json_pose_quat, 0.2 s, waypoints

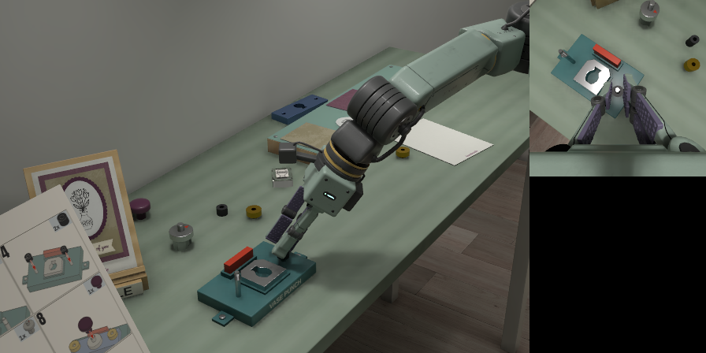R 649 194 53, 44 32 -84, 59 -80 0, 17. Base. Camera 65 882 660, 58 -65 -48, -76 -65 -4
{"arm": {"position": [0.649, 0.194, 0.053], "rotation": [0.089, -0.910, -0.300, -0.272], "gripper": 0.017}, "base": [0.000, 0.000, 0.000]}

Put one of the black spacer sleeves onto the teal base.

{"arm": {"position": [0.649, 0.194, 0.046], "gripper": 0.010}}
